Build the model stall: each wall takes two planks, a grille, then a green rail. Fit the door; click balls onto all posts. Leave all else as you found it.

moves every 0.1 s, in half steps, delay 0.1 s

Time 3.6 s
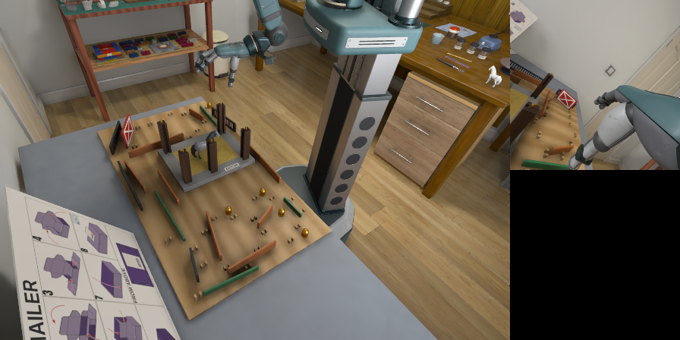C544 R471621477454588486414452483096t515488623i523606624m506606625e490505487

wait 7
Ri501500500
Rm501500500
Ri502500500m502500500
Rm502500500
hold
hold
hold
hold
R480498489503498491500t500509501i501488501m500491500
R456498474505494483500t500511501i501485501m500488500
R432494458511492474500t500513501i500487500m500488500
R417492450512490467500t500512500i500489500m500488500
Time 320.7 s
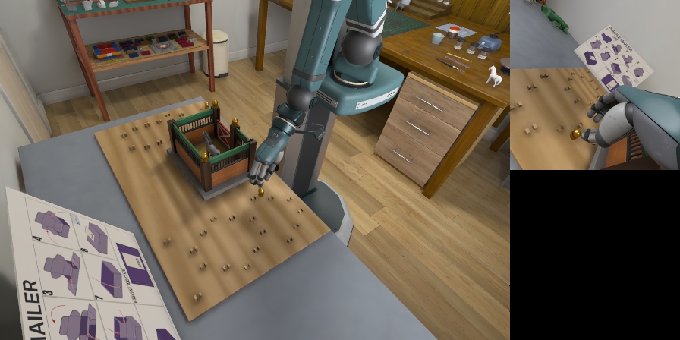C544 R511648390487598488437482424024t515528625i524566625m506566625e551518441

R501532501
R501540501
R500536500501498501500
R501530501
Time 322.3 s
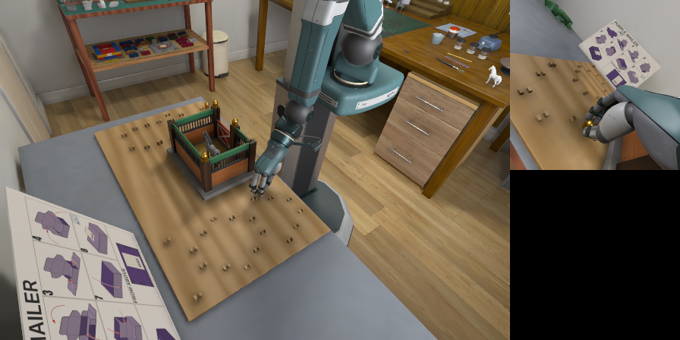C544 R512659390487598488438483424012t515532625i524558626m506559626e544525434

Rt501510497i499496499
Rm500498498
Ri499495499m500496499
Ri499494498
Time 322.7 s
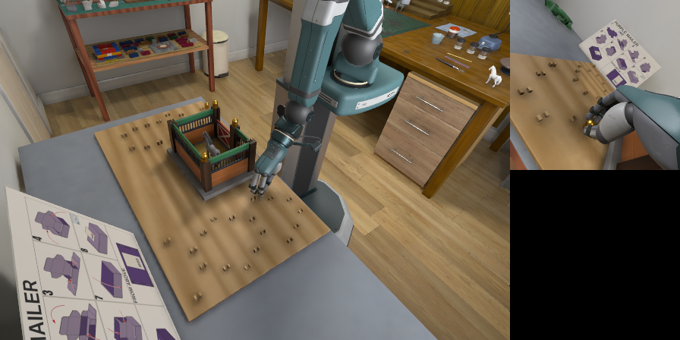C544 R512659390487598488438483424010t515535624i524559626m507560625e544525434

hold
R500496500t501508498m499495498
R500476500
R500450503
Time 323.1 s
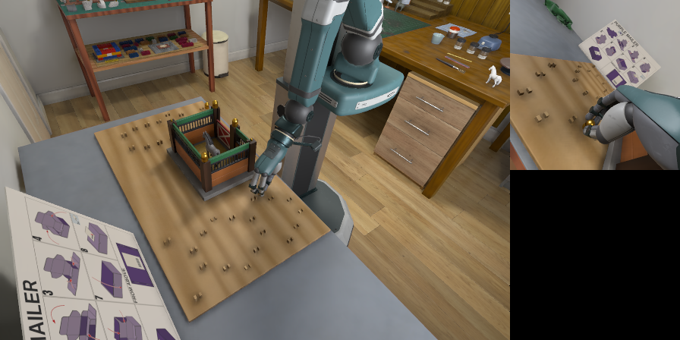C544 R512658390487598488438483424009t515535624i524558626m506559625e545525434

R497426509500502500500t501509497
R493414516501506499500
R485404530500510497500t501510497
R478398543500514497500
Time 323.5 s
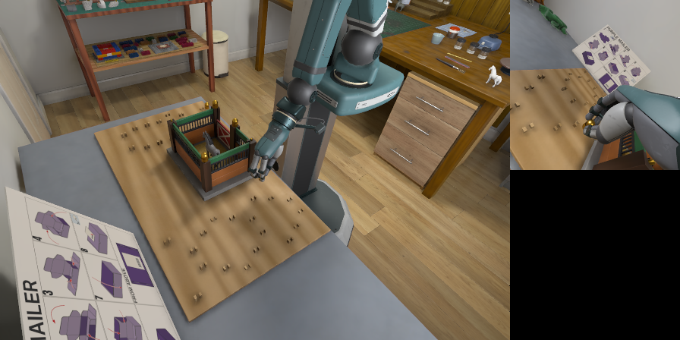C544 R510640394487599489435483426009t515535624i524558626m506559625e557512449

R475396554500518494500i498494498
R472400560500520494500t501510497
R471422564500522494500
R472450560501520496500
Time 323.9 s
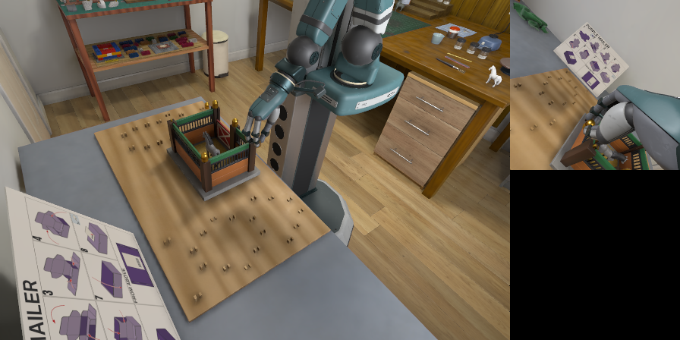C544 R505620405489599490424485436009t515535624i524558626m506559625e572504469

R481494540501514496500
R489528517
R494530506
hold
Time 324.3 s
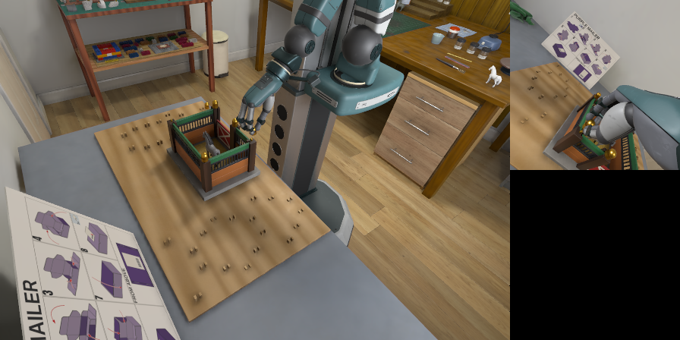C544 R503621410491599491420487441009t515535624i524558626m506559625e573504470

hold
hold
R497514500500500503500
R497524500500498503500
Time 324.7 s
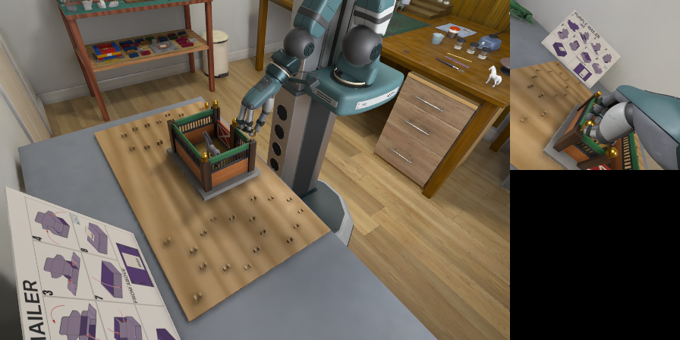C544 R503622411490599491420487441009t515535624i524558626m506559625e572504469

R500526500500498503500
R500520500
hold
hold
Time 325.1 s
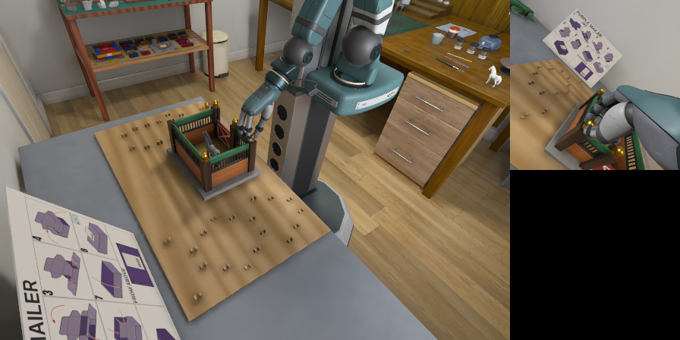C544 R503627411489599491421485440009t515535624i524558626m506559625e567505466

hold
R500506500503500497500t502512496i499492497m500495498
R500508500504500496500t502517494i498490496m500492497
Rt502518494
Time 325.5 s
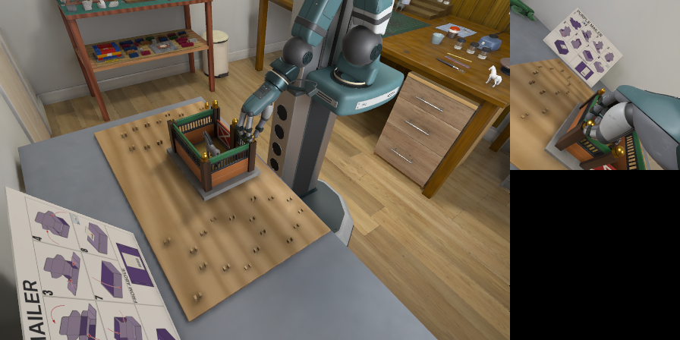C544 R503627411490599491421487440008t515535624i524558625m506559625e567505465

R500506500
hold
hold
R500508500
R500510500501500499500
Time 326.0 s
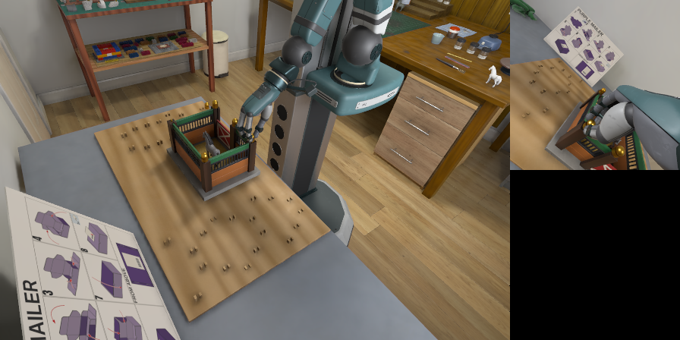C544 R503627411490599492421487440008t515535624i524558625m506558625e567505465

hold
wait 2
R500504500
R500502500
R500500500
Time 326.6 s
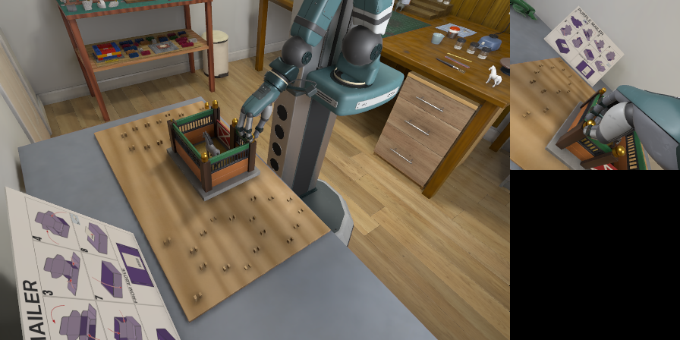C544 R503627411491599492421488440008t515535624i524557625m506558624e567505465

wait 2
Rt501514496i499493498m500495498
Rt500505498i500498499m500498499
Rt500499500i500501500m500501500
Rt500497500i500503500m500503500
Rt500495500i500505500m500505500
Rt500492500i500509500m500509501
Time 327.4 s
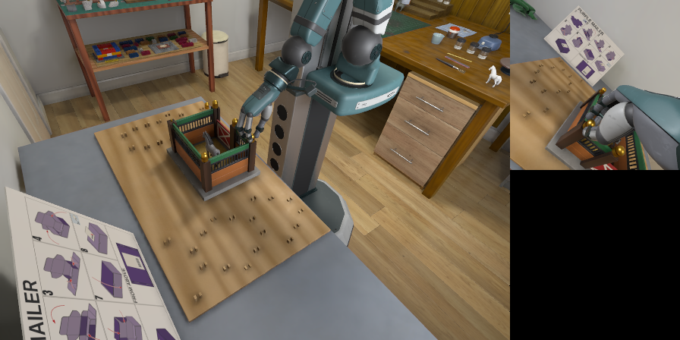C544 R503627411491599493421488440014t515531625i524561625m506561624e567505465

Rt500494500
Rt500497500i500505500m500504501
Ri500501500
hold
R499496499
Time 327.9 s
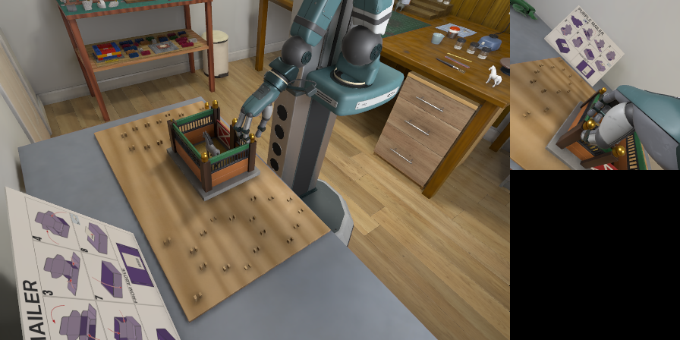C544 R503627411491599493421488440027t515526625i524568625m506568626e567505465

R499482499
R500464497501500499500
R497452486503498497500
R493452470503494497500
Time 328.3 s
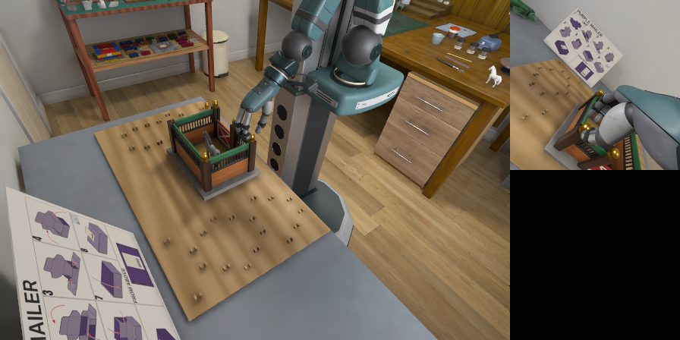C544 R502621410492599493421489439027t515526625i524567625m506567626e572504469

R491466463504492496500
R493480465504494496500
R497492477503496497500
hold
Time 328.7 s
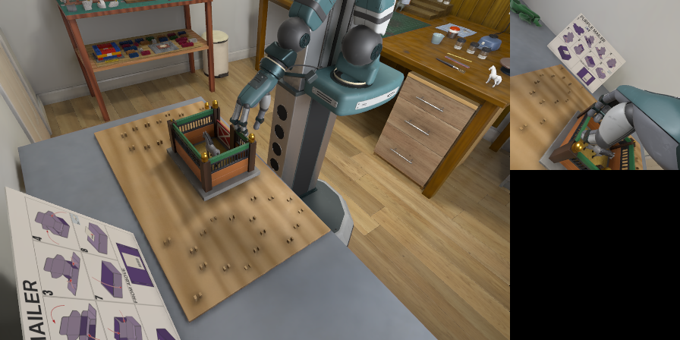C544 R501616404495600495424493436026t515526625i524567625m506567626e572504468

hold
R500500500
B499500499
B492500492
B480500478
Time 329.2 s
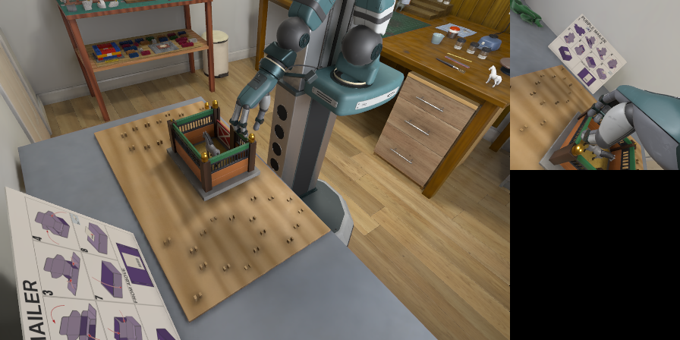C544 R501616403495600496424493435026t515526625i524567625m506567626e572504468

B465501461
R496500504 B452502447
B443503438
B438504433
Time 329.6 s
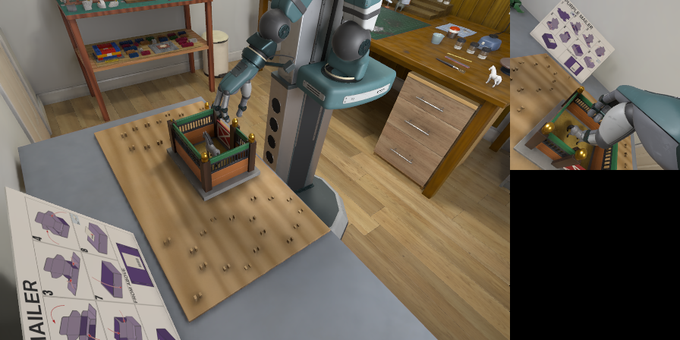C544 R486616422494600496418493443026t515526625i524567625m506567626e563504479

B437504432
B441503437
B448503445
B459502456
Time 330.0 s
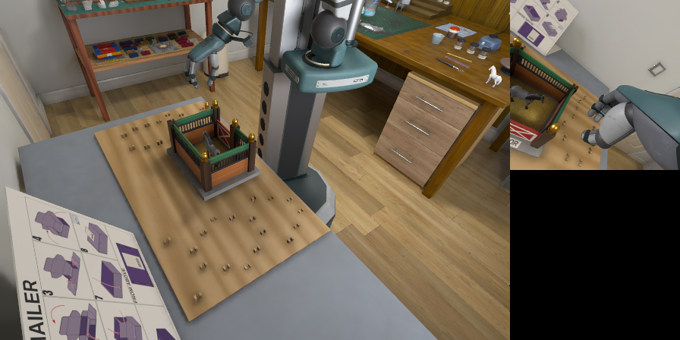C544 R462616462494600497409493460026t515526625i524567625m506567626e548504504

B473501471
B487501488
R503500494 B491500504
B482500521
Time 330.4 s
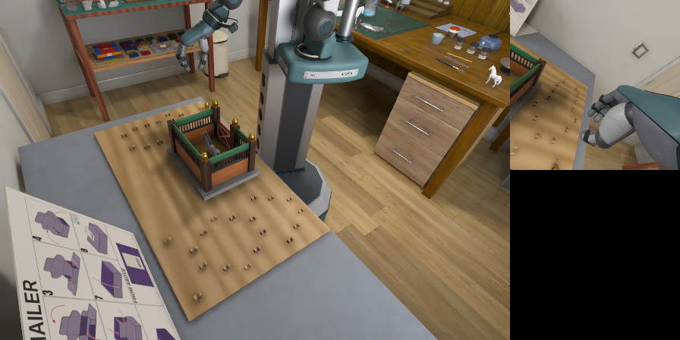C544 R453616484493600498405493469026t515526625i524567625m506567626e543504517

B467499537
B453498550
R500500503 B444497561
B438497566
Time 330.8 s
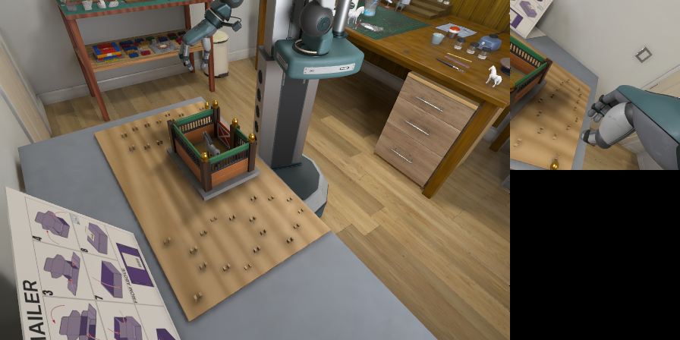C544 R456616487494600497409493458026t515526625i524567625m506567626e541504533

R500500500 B437497566
B440497564
B447497558
B457498547
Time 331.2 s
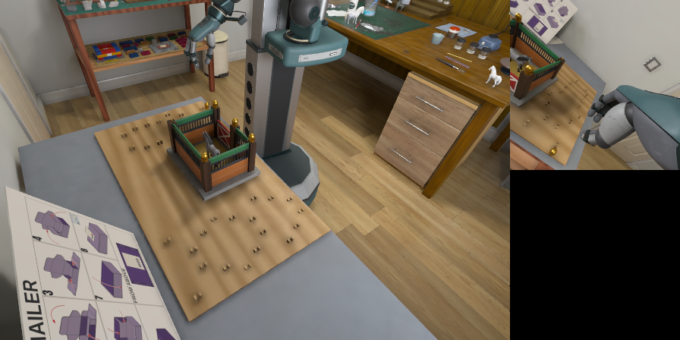C544 R458616493494600496418493444026t515526625i524567625m506567626e536504550

B470499532
R500500497 B485499516
R500500497
hold
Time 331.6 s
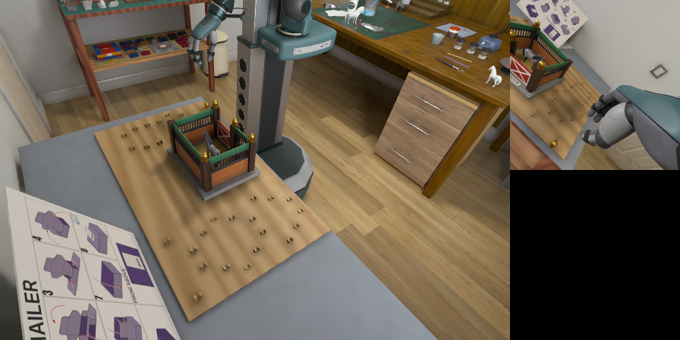C544 R460616497495600495424493435026t515526625i524567625m506567626e531504561

hold
hold
hold
hold
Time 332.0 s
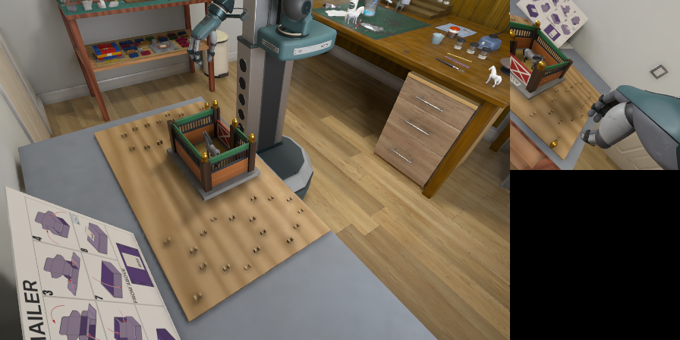C544 R460616497495600496424493436026t515526625i524567625m506567626e531504561

R500522500t500501500i500499500m500499500 B500500500
R500550500499500501500
R501578499
R501594499497500503500t500501500
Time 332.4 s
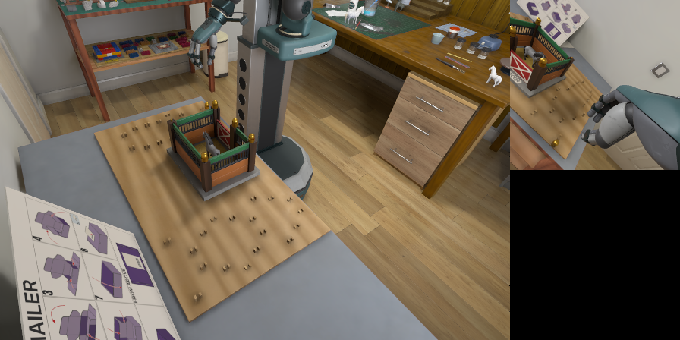C544 R460623496494600495424492436025t515527625i524567625m506567626e524506556

R503602500
R503600500497500503500
R501580499
R503556500
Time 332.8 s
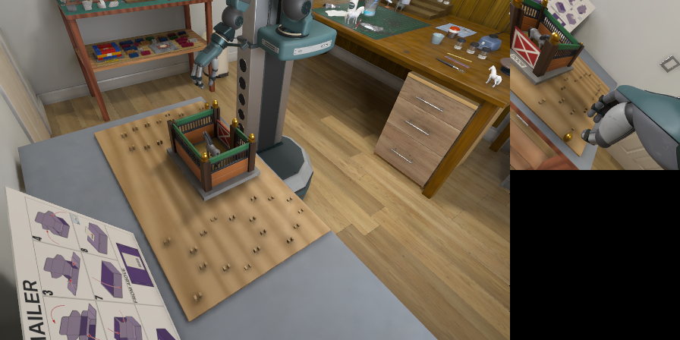C544 R460641496493600494424491436024t515527624i524566625m506567626e513512546

R501528501
R500510500
hold
hold
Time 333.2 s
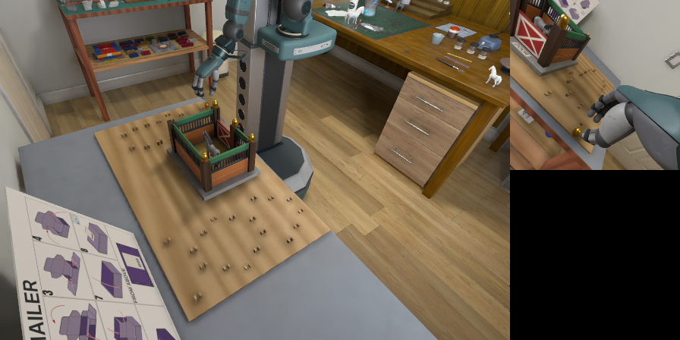C544 R460649496492599493424490436024t515528624i524566625m506567626e506516541

R500516500t500498500i500501500m500501500
R500532500
R499538499t500499500
R499534499
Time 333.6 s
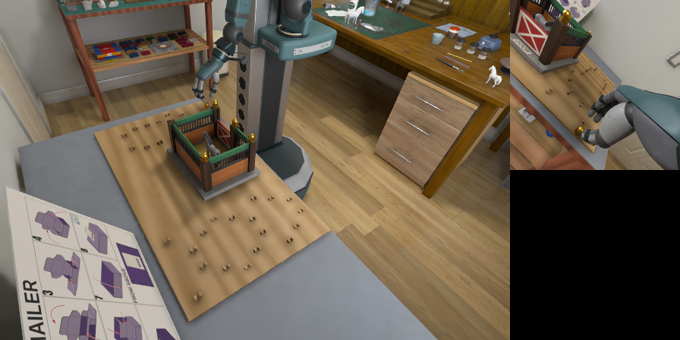C544 R460653496493600493424490436026t515526625i524567625m506567626e503520537

R500528500
R501524501
R500514500
hold
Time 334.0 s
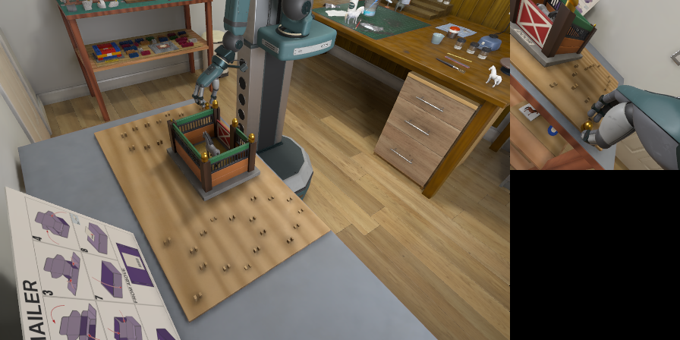C544 R460658496493600493424490436026t515526625i524567625m506567626e499523534

hold
Rt500506500i500495500m500494500
hold
Ri500495500m500494500
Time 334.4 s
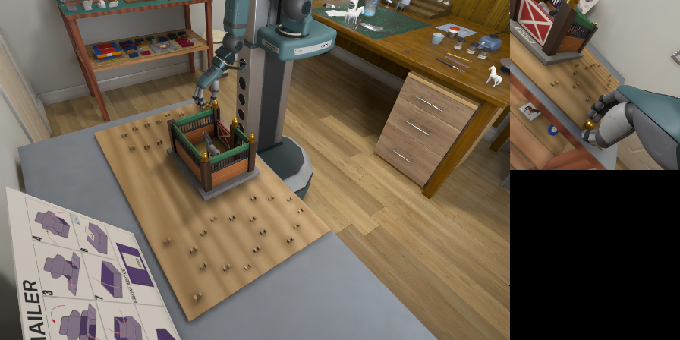C544 R460659496493599493424490436019t515530625i524564625m506563626e499523534

Rt500505500i500495500m500494500
Rt500505500i500495500m500494500
Rt500505500i500495500m500494500
Rt500500499i500494500m500500499
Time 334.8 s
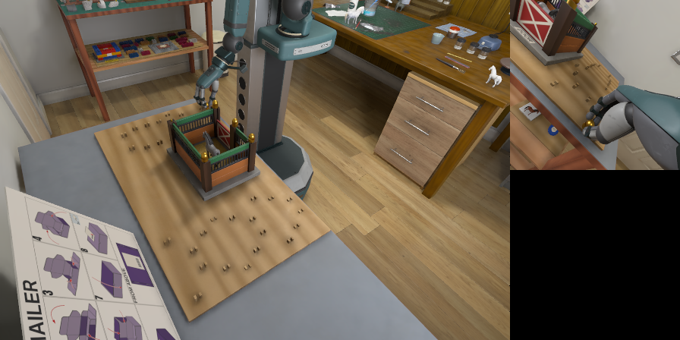C544 R460658496492599493424490436011t515533625i524559626m506559627e499523534

Rt500505498i499499499m500497498
Rt500510497i499498498m500495497
Rt501511497
Ri499497499
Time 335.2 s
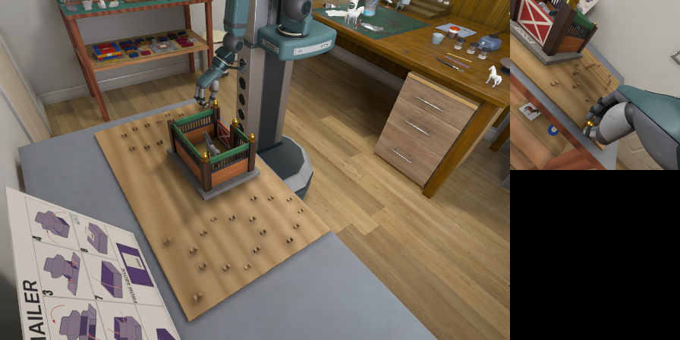C544 R460659496493599493424490436010t515534624i524559625m506558626e499523534

Rt500508498
Ri499496499
Rt500508498
hold
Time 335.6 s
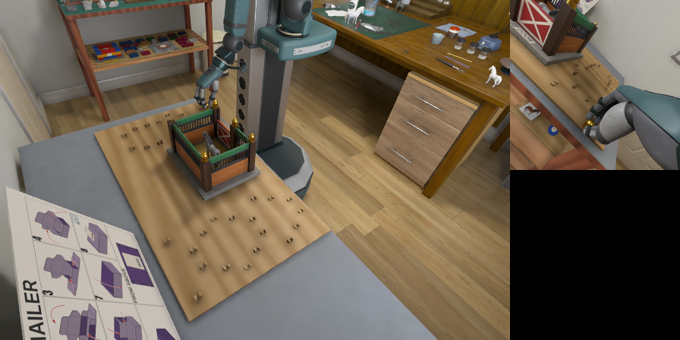C544 R460659496492599493424490436010t516534624i524559625m506558626e499523534

R500498500
R500482497
R494464492500498500500
R483456472
R468458449500496500500
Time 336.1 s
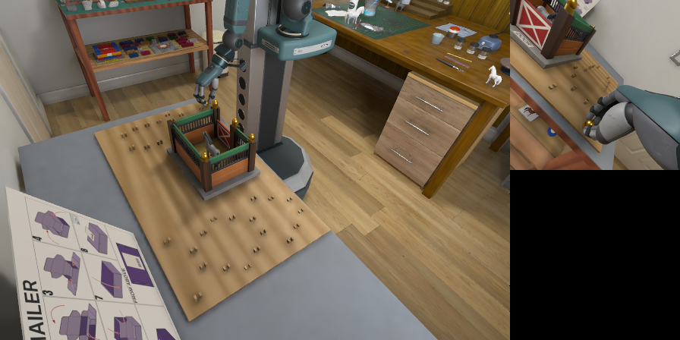C544 R459655495492599493424490436010t516534624i524559625m506558626e502521536

R454458427500494500500
R450454411500492500500
R457446404500492500500
R468440401500490500500t500509497
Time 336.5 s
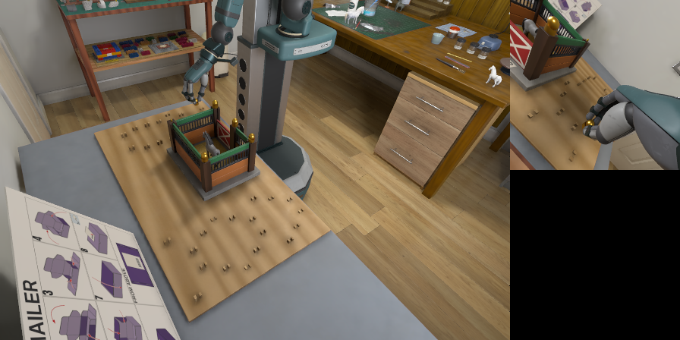C544 R451646482493600493427490433010t516534624i524559625m506558626e504519536

R482434401500488500500i499495499
R491432401500488500500
R496430401499490499500
R499430401499490499500
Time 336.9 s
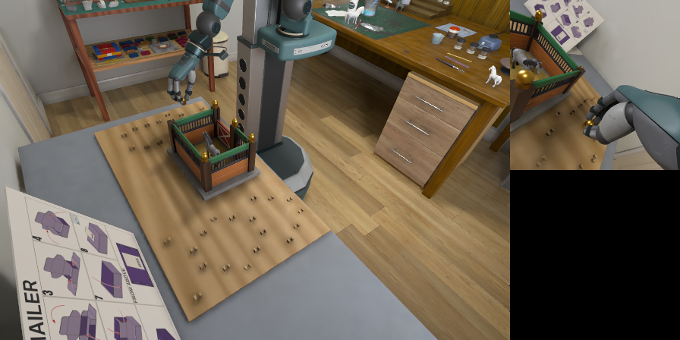C544 R446633461494600493432491427009t516534624i524559626m506558626e507519533

R500432402499490499500t500507498i499496498
R500440405500490500500
R502468415500492500500
R501498428500494500500
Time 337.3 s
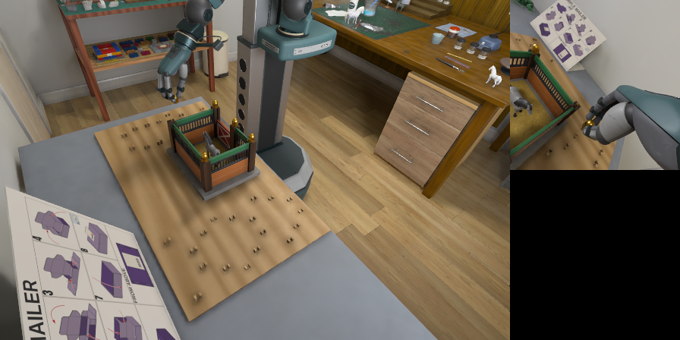C544 R445619441495600493438492422009t516534624i524559625m506558626e508522528

R502520443499496499500
R501528459499496501500
R501522479
R501508493
